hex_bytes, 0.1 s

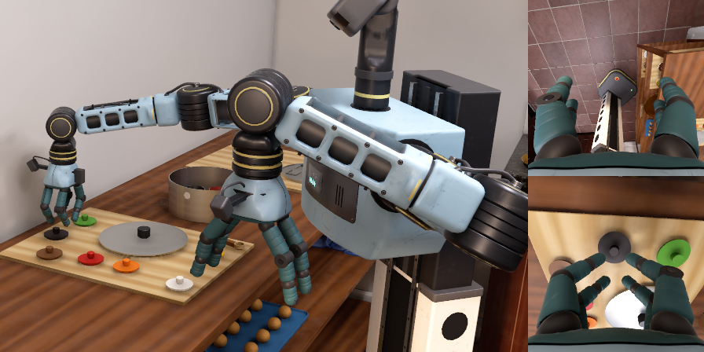R -414 696 1771, 0 100 0, 34 0 94, 25, tips 19 -21 130, 19 20 129, -19 16 129, -19 -16 129. L 11 429 936, 1 100 0, -87 0 49, 112, tips 19 66 131, 19 -66 131, -19 -66 131, -19 66 131. Base. Camera 1536, 2 30 95, 100 -6 0

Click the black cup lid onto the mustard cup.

7FD7F484C800800800BC0800800800800800800800800800800800800800800800800800800000800800800800800800800800800800800800800800800
